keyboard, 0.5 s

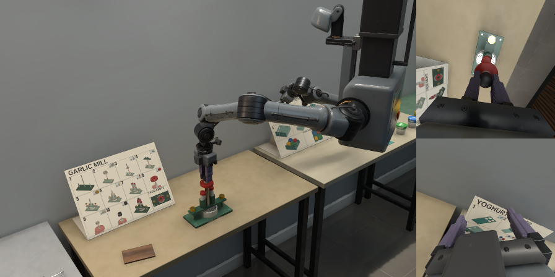R 344 779 2094, -40 58 70, 45 -54 71, 94. L -45 906 1532, 0 100 0, 64 0 -77, 26. Base. Camera 1919, -2 43 90, 100 4 0

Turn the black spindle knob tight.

L> r2 q6 z15
